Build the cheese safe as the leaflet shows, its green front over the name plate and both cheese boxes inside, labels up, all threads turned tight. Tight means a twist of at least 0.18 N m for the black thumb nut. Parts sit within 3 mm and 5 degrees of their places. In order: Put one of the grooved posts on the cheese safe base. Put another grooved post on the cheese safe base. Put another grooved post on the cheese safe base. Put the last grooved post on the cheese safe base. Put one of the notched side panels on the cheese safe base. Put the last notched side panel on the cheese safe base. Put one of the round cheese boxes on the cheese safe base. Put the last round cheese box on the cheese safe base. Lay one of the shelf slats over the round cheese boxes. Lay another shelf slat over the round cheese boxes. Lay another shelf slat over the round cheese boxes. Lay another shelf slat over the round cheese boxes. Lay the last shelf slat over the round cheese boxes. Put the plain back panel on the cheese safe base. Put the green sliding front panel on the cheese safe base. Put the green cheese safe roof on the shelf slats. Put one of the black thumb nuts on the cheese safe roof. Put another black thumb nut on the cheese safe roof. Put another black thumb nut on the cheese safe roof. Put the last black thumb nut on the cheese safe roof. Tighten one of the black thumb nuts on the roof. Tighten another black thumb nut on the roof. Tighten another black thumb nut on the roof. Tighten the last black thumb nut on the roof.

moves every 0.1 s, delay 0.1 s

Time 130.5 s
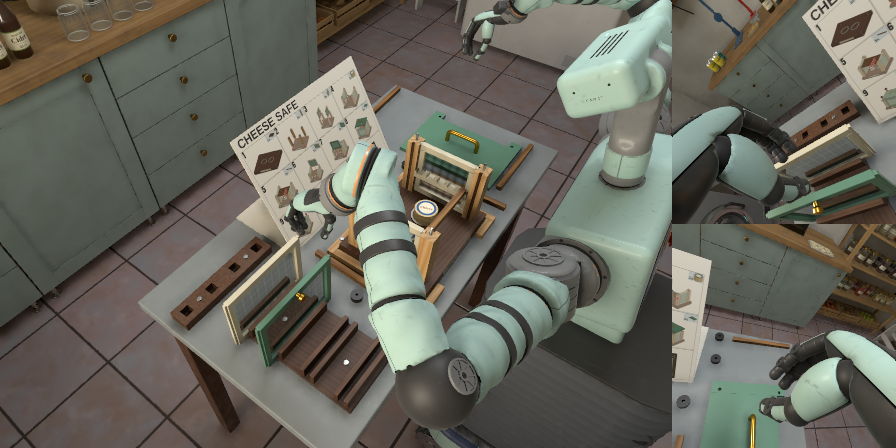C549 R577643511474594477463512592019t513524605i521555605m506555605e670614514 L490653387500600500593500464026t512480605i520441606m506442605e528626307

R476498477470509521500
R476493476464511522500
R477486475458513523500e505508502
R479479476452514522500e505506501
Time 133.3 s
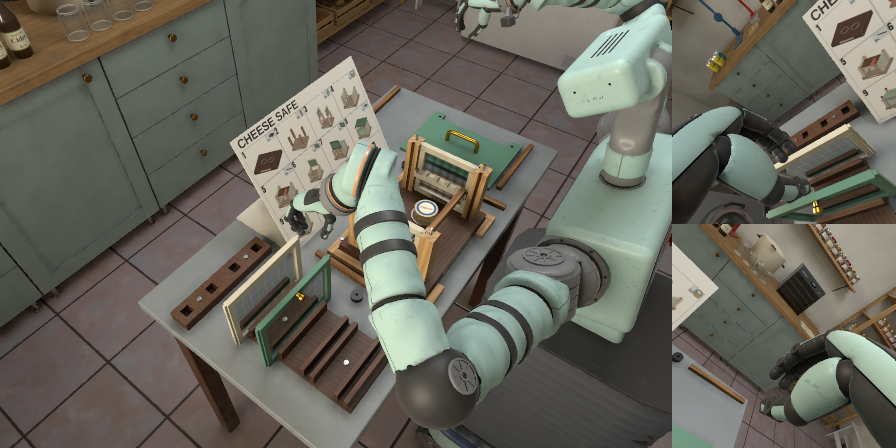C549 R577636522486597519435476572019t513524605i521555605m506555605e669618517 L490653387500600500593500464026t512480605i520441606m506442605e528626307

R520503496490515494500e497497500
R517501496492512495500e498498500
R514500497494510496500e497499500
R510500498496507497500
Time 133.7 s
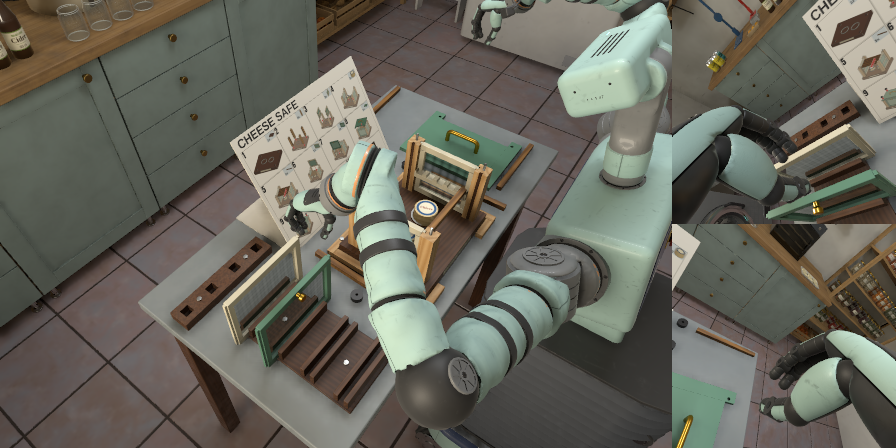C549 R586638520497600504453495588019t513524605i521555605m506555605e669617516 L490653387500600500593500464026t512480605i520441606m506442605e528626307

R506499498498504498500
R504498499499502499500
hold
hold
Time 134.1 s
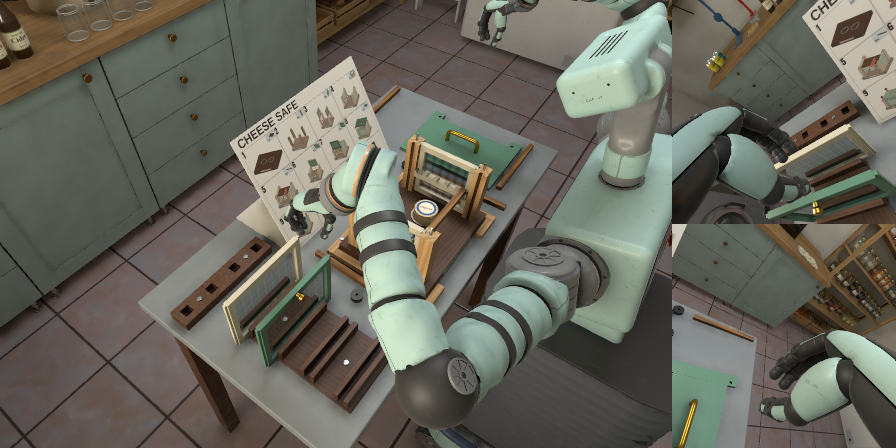C549 R589638519500600500459500591019t513524605i521555605m506555605e668617516 L490653387500600500593500464026t512480605i520441606m506442605e528626307

hold
R496506504500499500500t500496500i499503500m500504500
R490514510500497500500
R484522516500495500500i500503500
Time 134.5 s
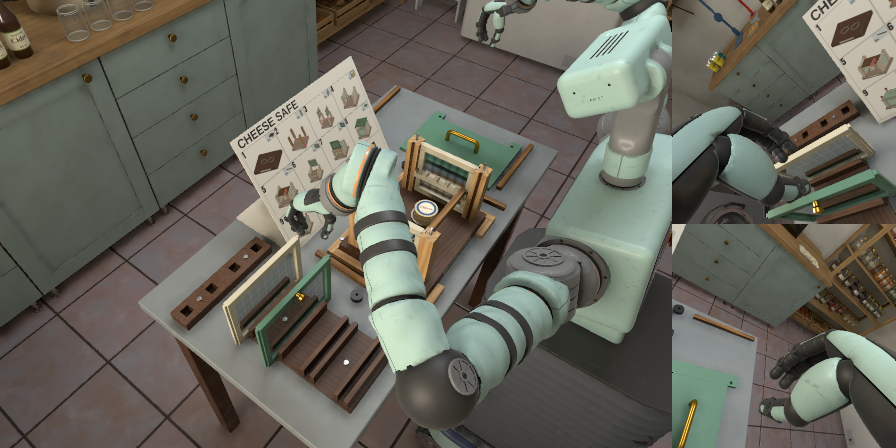C549 R588640521500600500458500591022t513522605i520556605m506557605e668617516 L490653387500600500593500464026t512480605i520441606m506442605e528626307

R479529522500494500500
R474536527500492501500
R470541530501491501500
R469543531501490501500
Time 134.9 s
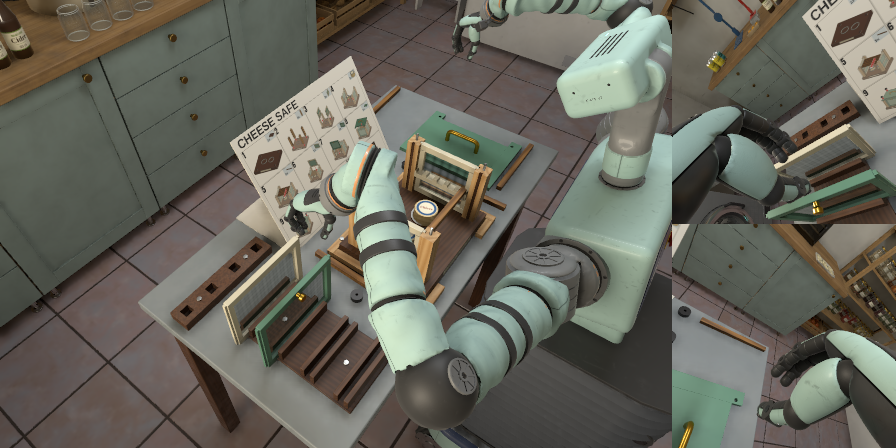C549 R577655531501600499449501586026t512520605i520558605m506559605e664622520 L490653387500600500593500464026t512480605i520441606m506442605e528626307

R469544531501490501500
R469544531501491501500
R468543531501491501500
R468543531501490502500
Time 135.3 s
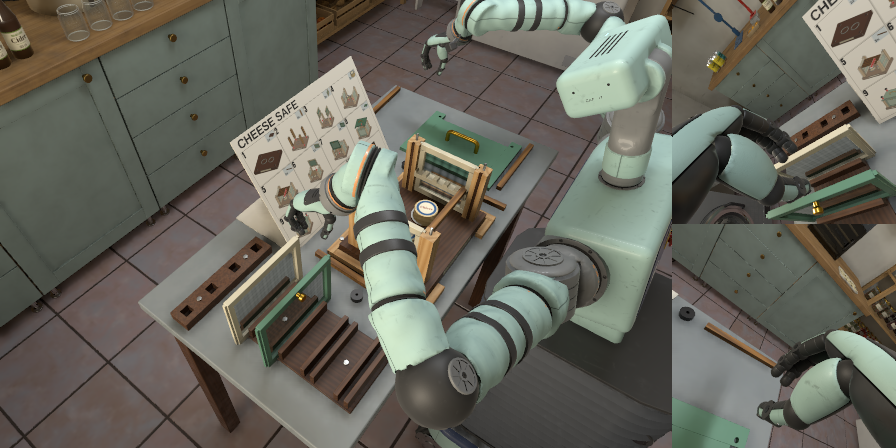C549 R563674545502600499437502578026t512520605i520558605m506559605e654632524 L490653387500600500593500464026t512480605i520441606m506442605e528626307

R469543532501490502500
R469544532501491501500
R469543531501491501500
R469541530501491502500
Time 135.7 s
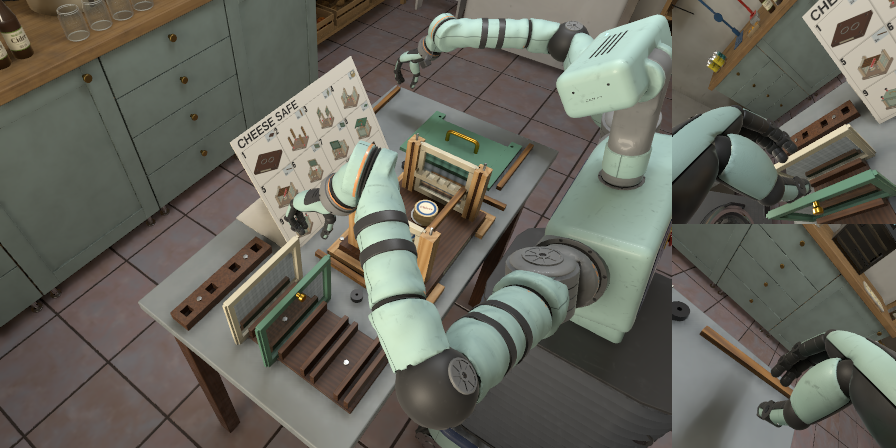C549 R548694559502600499427502568026t512520605i520558605m506559605e640644525 L490653387500600500593500464026t512480605i520441606m506442605e528626307

R471539529501491502500
R476532524502493501500
R483523517502495501500
R492511508
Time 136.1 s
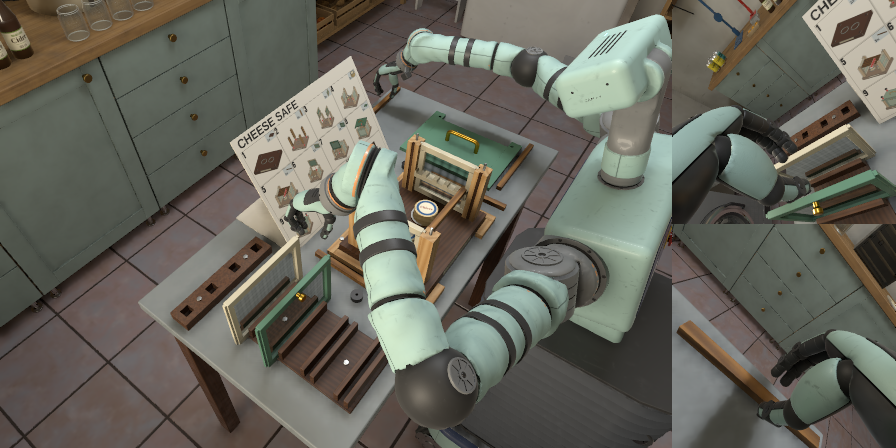C549 R536710571501600499419502559026t512520605i520558605m506559605e620658520 L490653387500600500593500464026t512480605i520441606m506442605e528626307

hold
R501498499
hold
R501500499
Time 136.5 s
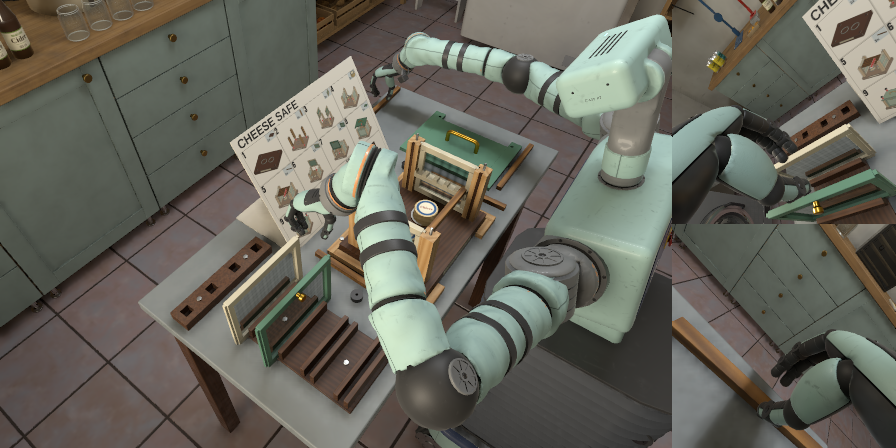C549 R535712572500600500418500558026t512520605i520558605m506559605e614660517 L490653387500600500593500464026t512480605i520441606m506442605e528626307

R501506498
R502511497
R502512497501500500500
R502510498
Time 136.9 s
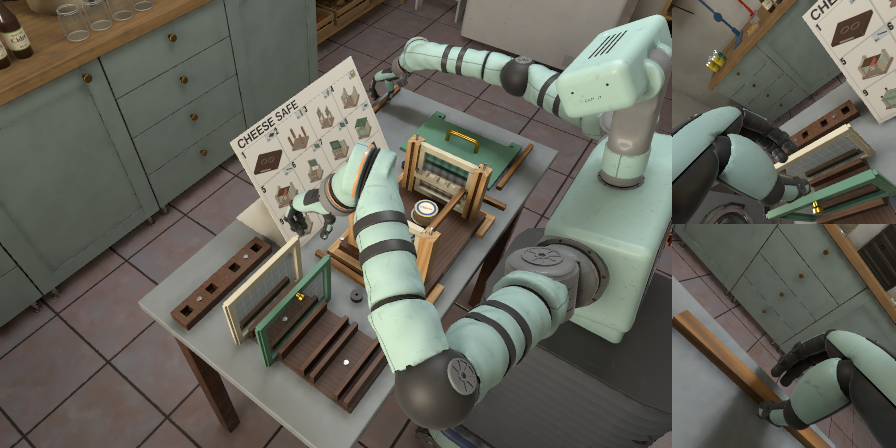C549 R535716572500600500418500558026t512520605i520558605m506559605e614662517 L490653387500600500593500464026t512480605i520441606m506442605e528626307

hold
hold
R502498498
hold
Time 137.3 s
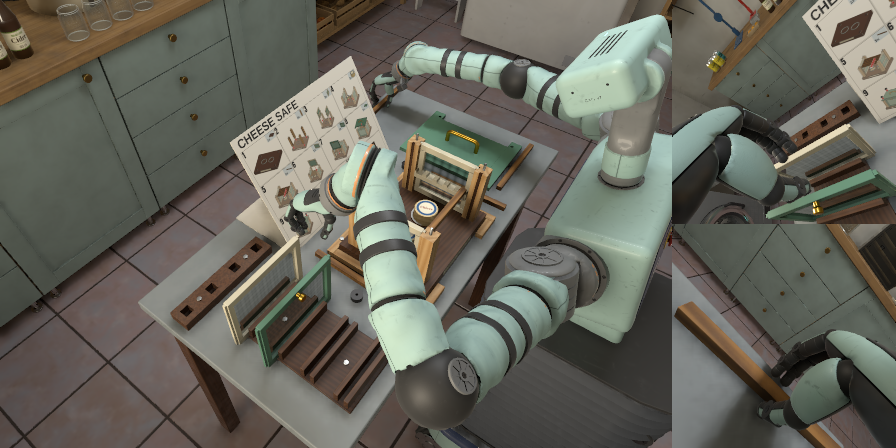C549 R535718572500600501418500558026t512520605i520558605m506559605e613663516 L490653387500600500593500464026t512480605i520441606m506442605e528626307

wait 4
R502498498
hold
R502498498
hold
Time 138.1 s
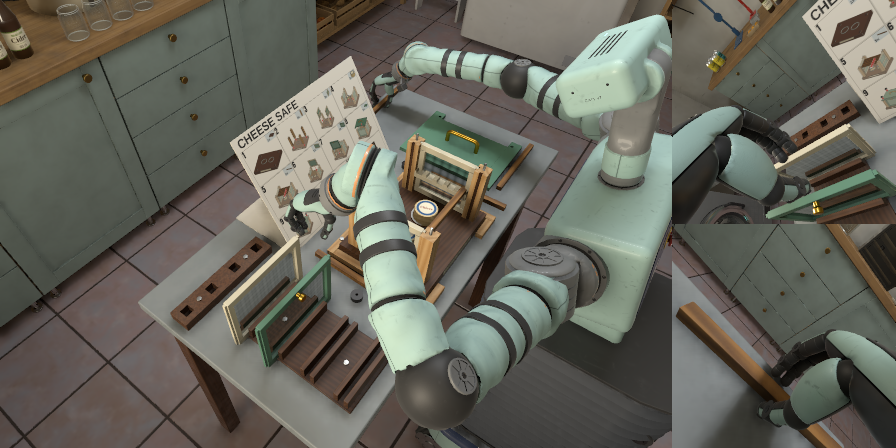C549 R535718572500600501418500558026t512520605i520558605m506559605e614663516 L490653387500600500593500464026t512480605i520441606m506442605e528626307

hold
R502499499499499501500t500507500i500495500m500495500
hold
R502500499t500507500i500495500m500495500
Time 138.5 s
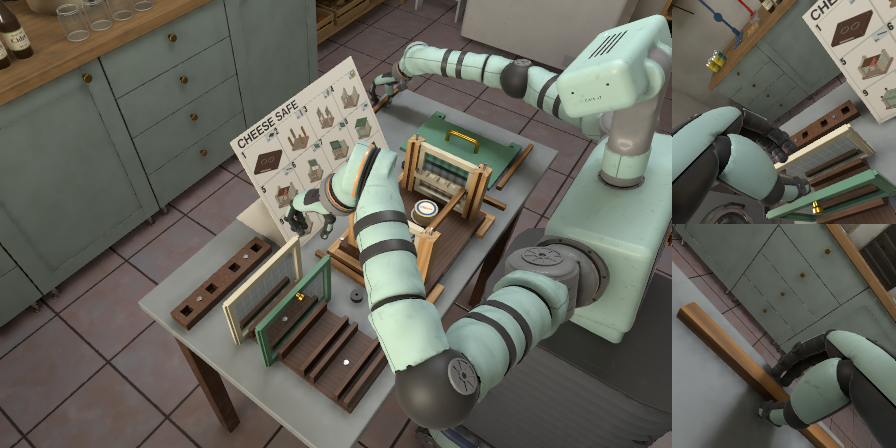C549 R535718572500600500418500557024t513521605i520558605m506558605e614664516 L490653387500600500593500464026t512480605i520441606m506442605e528626307

Rt500506500i500494500m500495500
Rt500506500i500495500m500495500
Rm500494500
Rt500505498m500498499
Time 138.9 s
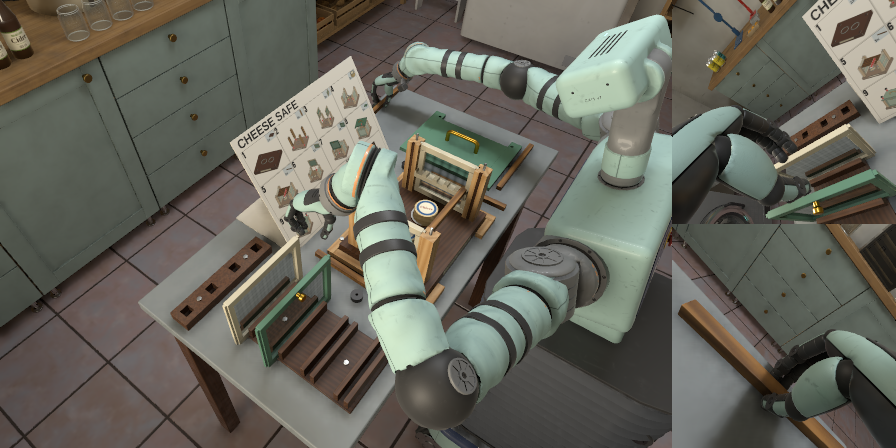C549 R535719572500600500418500557012t513528605i521552606m506552606e614664516 L490653387500600500593500464026t512480605i520441606m506442605e528626307

Rt501510496i499495498m499497498
Rt502515494i498493497m499495496
R502497498t502516494m499494497
R502489498
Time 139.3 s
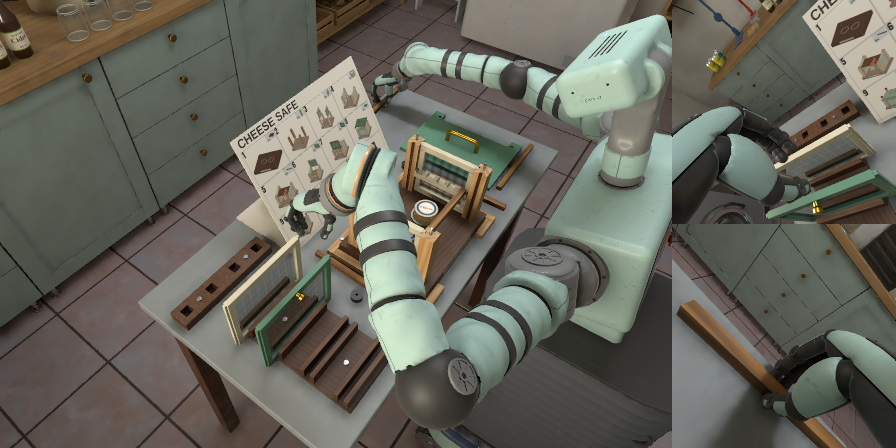C549 R535719572500600500418500557010t513529605i520551606m505551605e614664516 L490653387500600500593500464026t512480605i520441606m506442605e528626307

R503479497t501514495
R503469492i499492497m500493497e511482508
R503460487e515476509
R504451483
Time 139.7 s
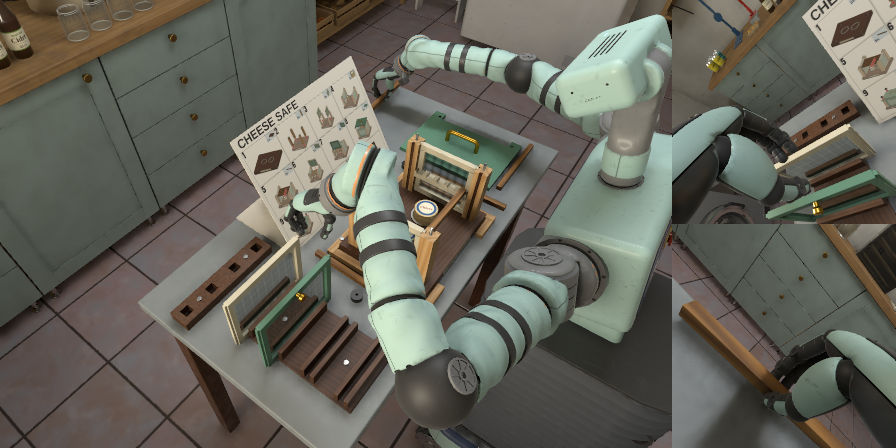C549 R535711570499600500418499557009t512530604i520551605m505551605e618659519 L490653387500600500593500464026t512480605i520441606m506442605e528626307

R504445480
R504442479
R504442479
R504442480
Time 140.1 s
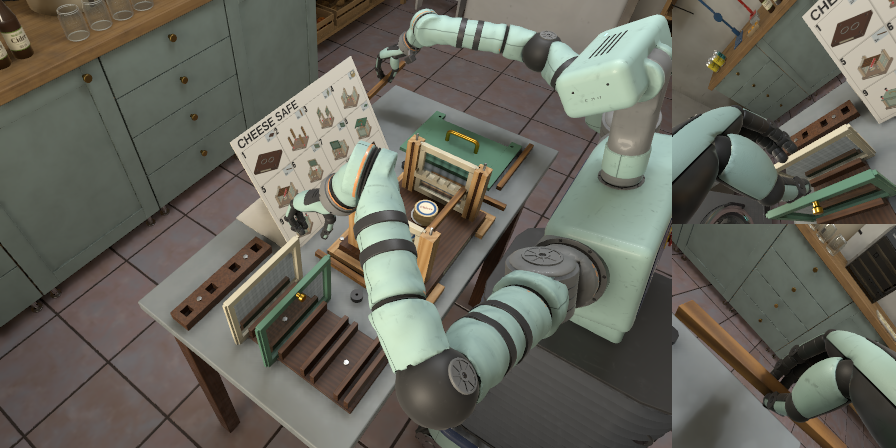C549 R536689563499600501418499557009t512529604i520551605m506551605e625647522 L490653387500600500593500464026t512480605i520441606m506442605e528626307

R504443480
R504450480499501500500
R503460479e501477495
R504474474e504482497
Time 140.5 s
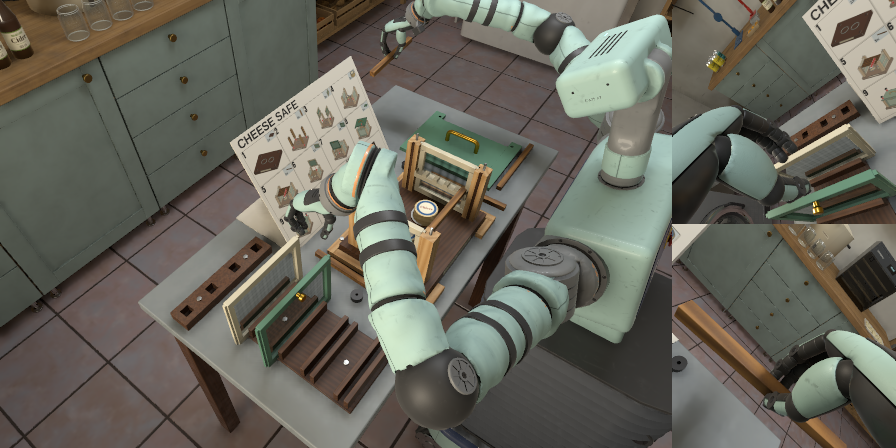C549 R538666554499600500418499558009t512529604i520551605m506551605e628636522 L490653387500600500593500464026t512480605i520441606m506442605e528626307

R505487466e507492500
R506496456e510495501
R507501449e508492500
R508502443
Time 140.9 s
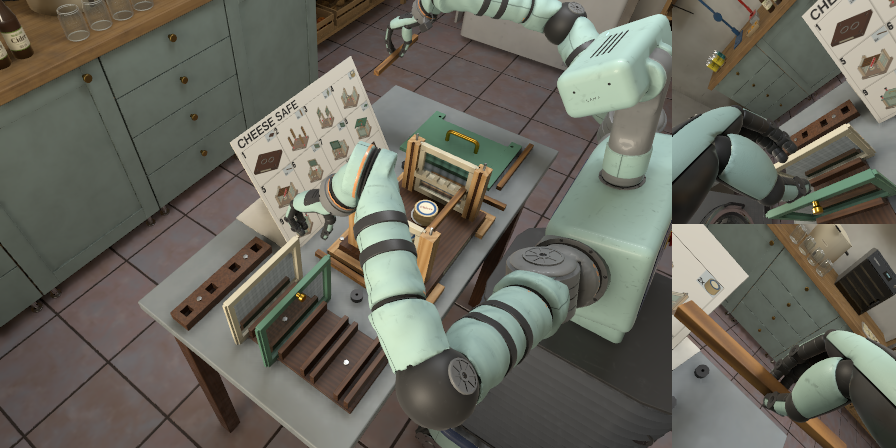C549 R540659539499600500419499558009t512529604i520551605m506551605e633630522 L490653387500600500593500464026t512480605i520441606m506442605e528626307

R508503440499501499500
R508503440
R507503440
R507503440
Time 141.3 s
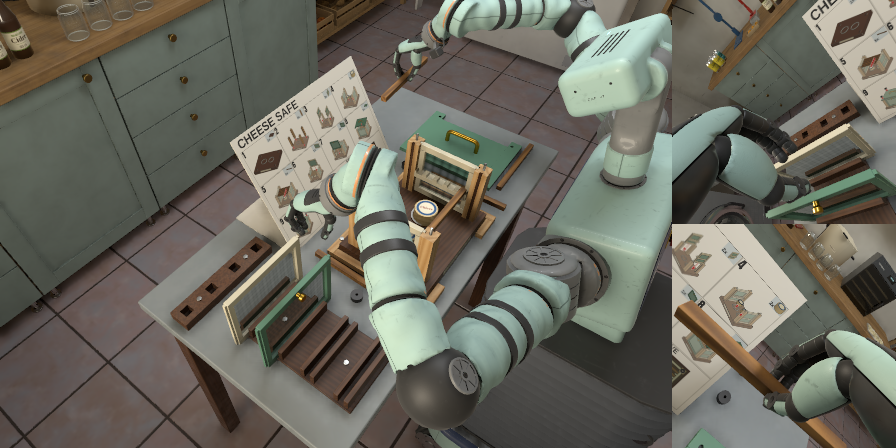C549 R543661514499600500419499559009t512529604i520551605m506551605e634626521 L490653387500600500593500464026t512480605i520441606m506442605e528626307

R508503440
R508503439
R508503439500501500500t503514495
R508503440
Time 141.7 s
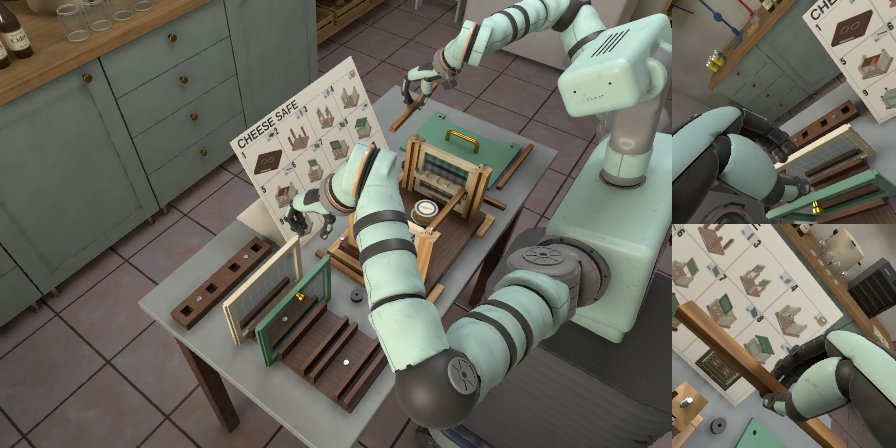C549 R546663488499600500419499559009t512529604i520551605m506551605e628620517 L490653387500600500593500464026t512480605i520441606m506442605e528626307

R508503440
R508503440499500499500
R508503441
R508503444
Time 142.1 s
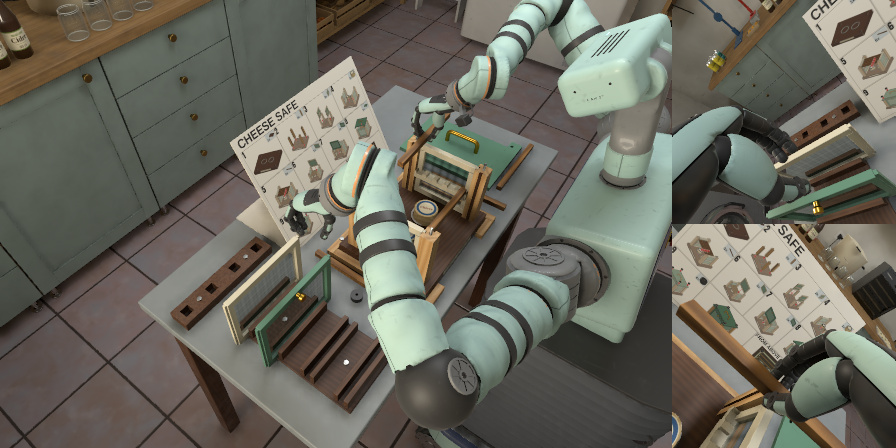C549 R549665461499600501420499560009t513529604i520551605m506551605e614611506 L489653387500600500593500464026t512480605i520441606m506442605e528626307

R508503448499500500500
R506506459
R505508472
R503505486
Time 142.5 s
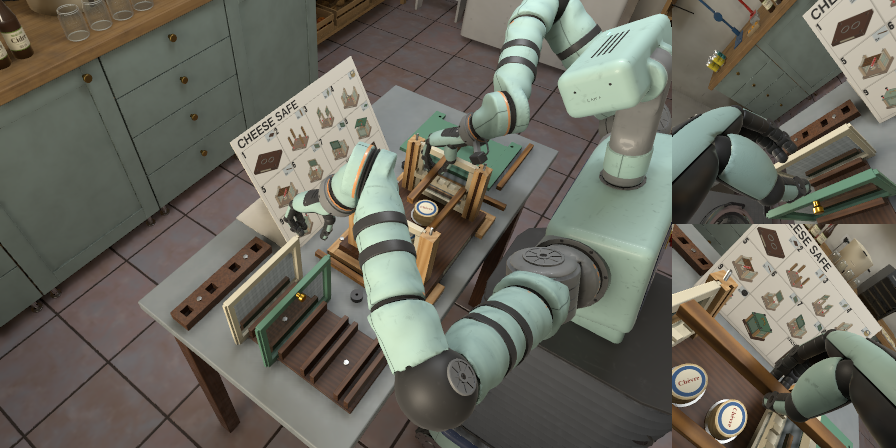C549 R552668439500600500420499560009t513529604i520551605m506551605e603603489 L489653387500600500593500464026t512480605i520441606m506442605e528626307

R502501496
hold
hold
hold
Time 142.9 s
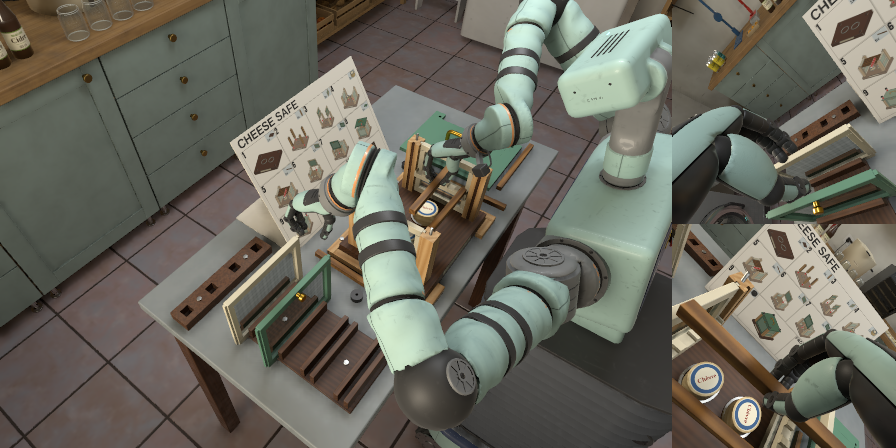C549 R552670435500600500420500560009t513529604i520551605m506551605e601602486 L489653387500600500593500464026t512480605i520441606m506442605e528626307

hold
R501499501
R501499502
hold
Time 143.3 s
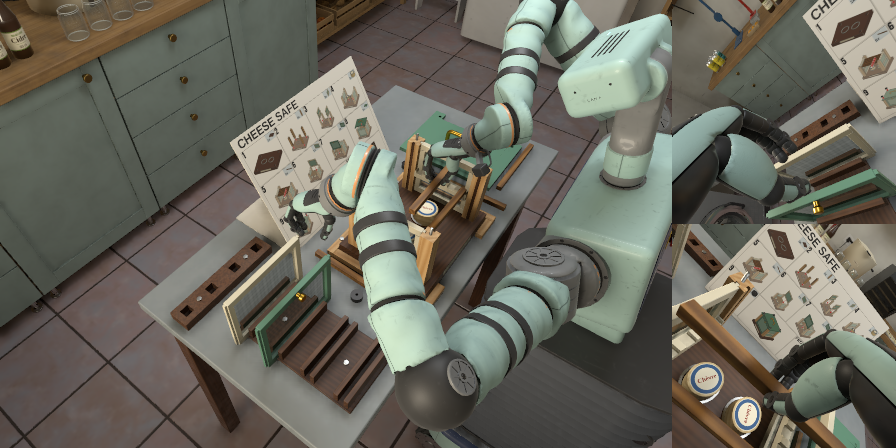C549 R552670435500600500420500560009t513529604i520551605m506551605e601603486 L489653387500600500593500464026t512480605i520441606m506442605e528626307

hold
hold
R500502500503502499500
R499505500505503497500
R500505500
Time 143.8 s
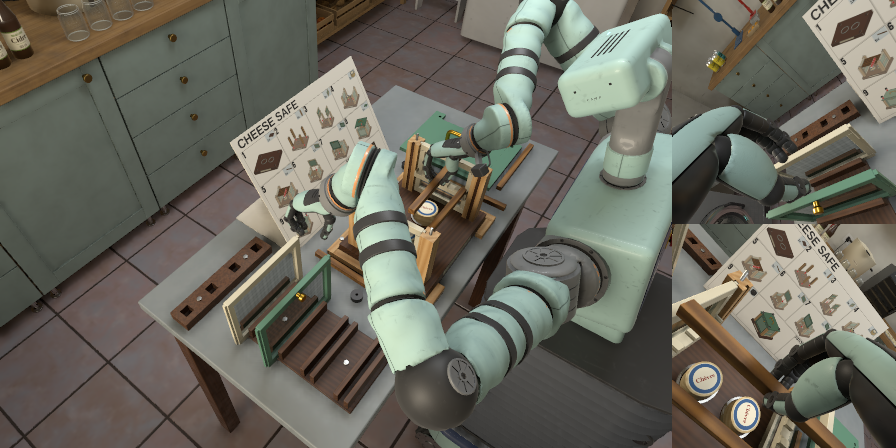C549 R552670436500600501421499561009t513529604i520551605m506551605e600602485 L490653387500600500593500464026t512480605i520441606m506442605e528626307

R501504500
R501504499
R499505498
R500506498
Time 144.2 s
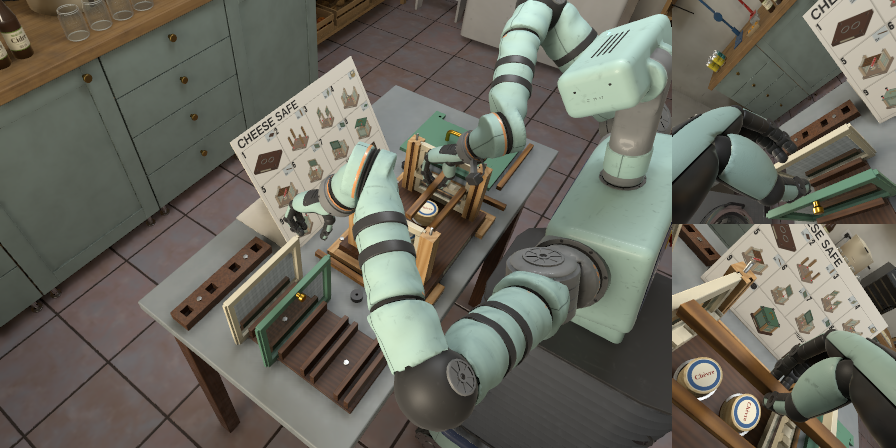C549 R552673436502600504422499562009t513529604i520551605m506551605e598603483 L489653387500600500593500464026t512480605i520441606m506442605e528626307

R501509500499500501500
R502516501498500502500e493515507
R503524502497500503500e491520509
R503529502e488522505
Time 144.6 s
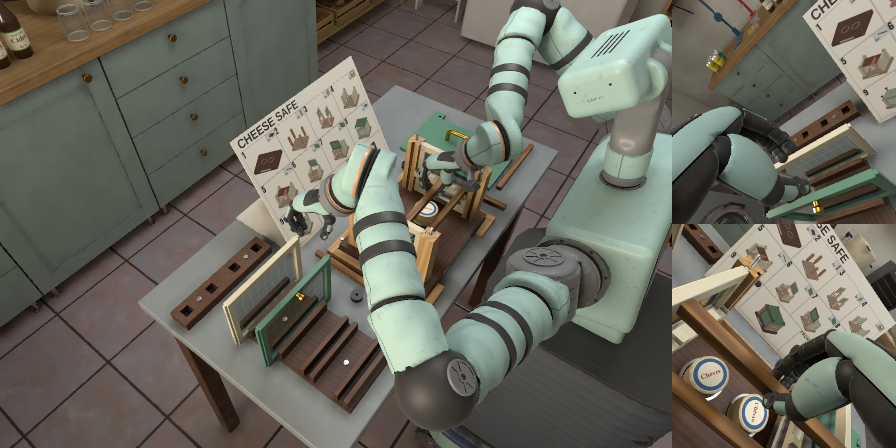C549 R551678435501600503422499562009t513529604i520551605m506551605e596606483 L490653387500600500593500464026t512480605i520441606m506442605e528626307

R502529500499500501500
R502518499
hold
hold
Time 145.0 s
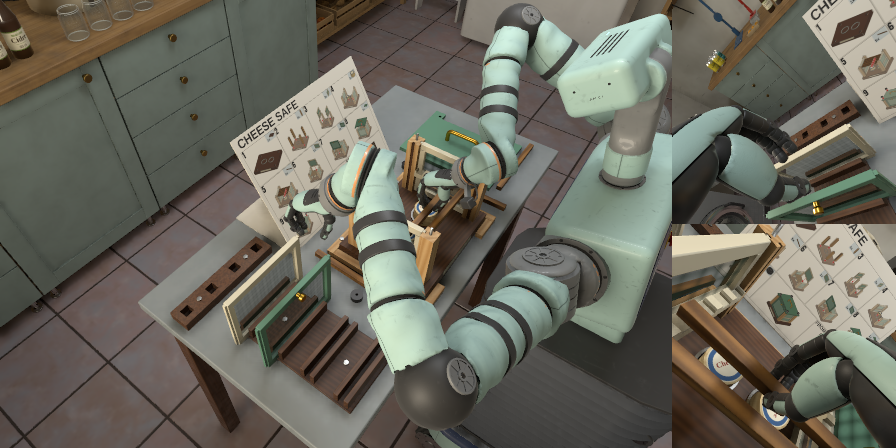C549 R551690435499600501422499562009t513529604i520551605m506551605e591614484 L489653387500600500593500464026t512480605i520441606m506442605e528626307

hold
R501499501
hold
R501500500
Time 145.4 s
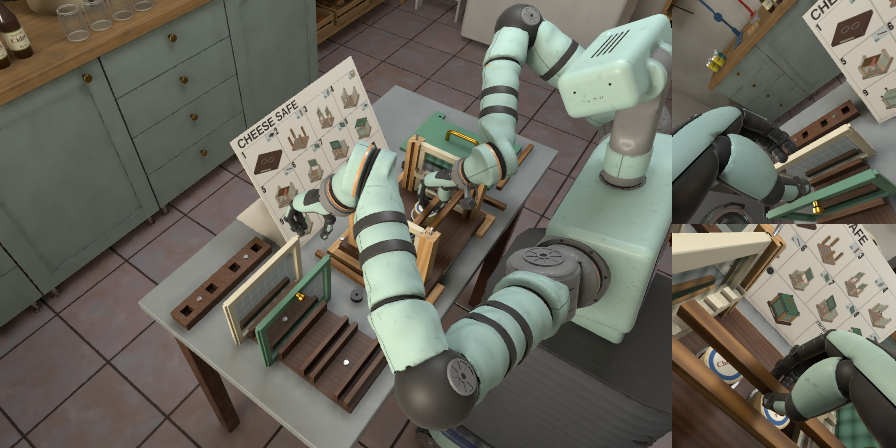C549 R551690436499600501422499562009t513529604i520551605m506551605e591614484 L490653387500600500593500464026t512480605i520441606m506442605e528626307

R502502500500500499500
R502504501
R501505501
R501504500
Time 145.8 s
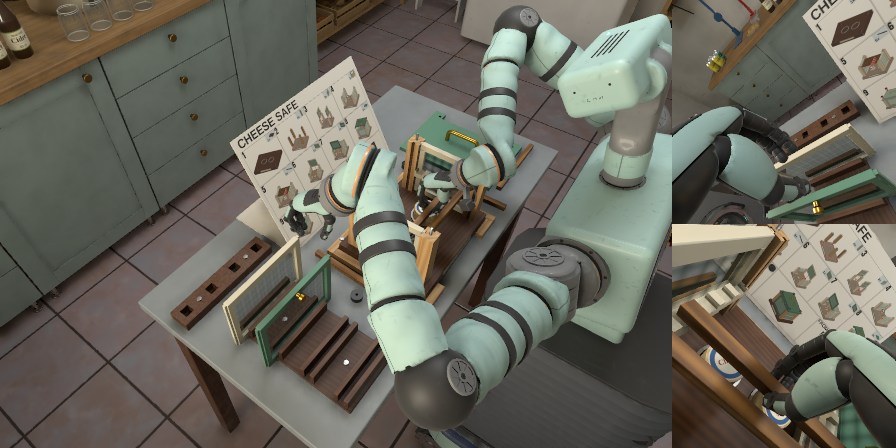C549 R552692436500600501422500562009t513529604i520551605m506551605e591615484 L490653387500600500593500464026t512480605i520441606m506442605e528626307

R502503500
R502502500
hold
hold
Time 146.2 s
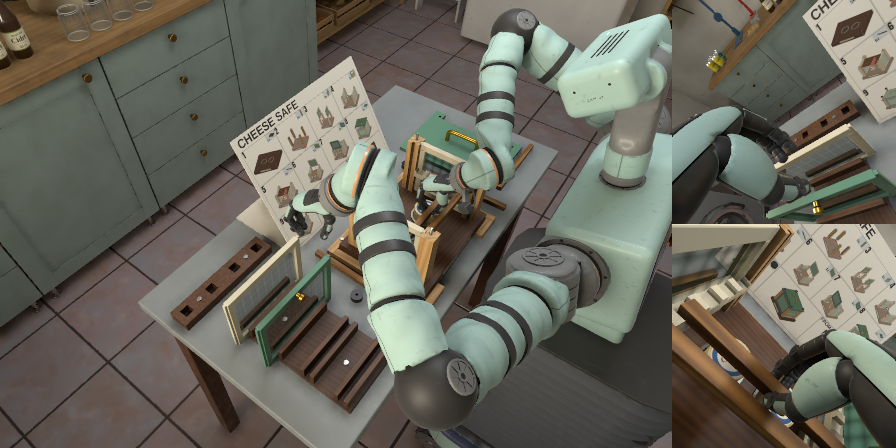C549 R551694436500600501422500562009t513529604i520551605m506551605e590616484 L489653387500600500593500464026t512480605i520441606m506442605e528626307

Rt501507498i499496499m500496499
Rt500499500i500499500m500499500
Ri500501500m500501500
R501499500t500499500i500502500m500502500
Rt500498500i500503500m500503500
hold
Rt500497500
